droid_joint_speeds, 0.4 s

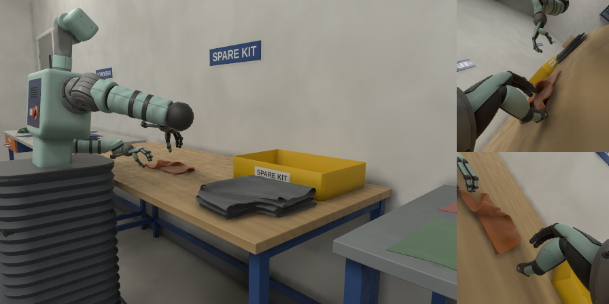R joints 57 61 -60 134 54 -80 87, 440 -109 137, 16 7 -99, 89 42 17, 47, tips 13 9 104, 18 69 105, 4 69 105. L joints 8 42 -17 100 129 -48 -69, 438 172 30, 31 -59 -74, -35 66 -67, 40, tips 13 -13 104, 18 -65 105, 4 -66 105. Torso joints 249. Base. Camera -288 -1369 349, 63 76 -16, 77 -63 0

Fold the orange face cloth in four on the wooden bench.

[0.00, 0.00, 0.00, 0.00, 0.00, 0.00, 0.00, 0.42, 0.000, 0.000, 0.000, 0.000, 0.000, 0.000, 0.000, 0.000, 0.000, 0.11, -0.06, -0.09, -0.03, -0.13, 0.09, 0.06, 0.50, 0.000, 0.000, 0.000, 0.000, 0.000, 0.000, 0.000, 0.000, 0.000, 0.000, 0.000, 0.000, 0.000]
